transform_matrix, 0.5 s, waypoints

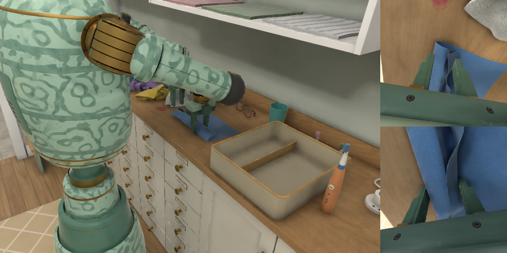R 441 -54 17, 0 0 -100, 100 0 0, 47. L 442 108 65, 0 -1 -100, 100 0 0, 31. Base. Camera -200 -851 600, 52 70 -49, 81 -58 3
right matrix: 0.003 1.000 0.003 0.441 1.000 -0.003 0.003 -0.054 0.003 0.003 -1.000 0.017; gripper: 0.047
left matrix: 0.002 1.000 -0.002 0.442 1.000 -0.002 -0.005 0.108 -0.005 -0.002 -1.000 0.065; gripper: 0.031
base: 0.000 0.000 0.000

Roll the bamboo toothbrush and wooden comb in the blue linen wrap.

right matrix: 0.003 1.000 0.002 0.440 1.000 -0.003 0.003 -0.054 0.003 0.002 -1.000 0.016; gripper: 0.041
left matrix: 0.003 1.000 -0.001 0.442 1.000 -0.003 -0.004 0.108 -0.004 -0.001 -1.000 0.065
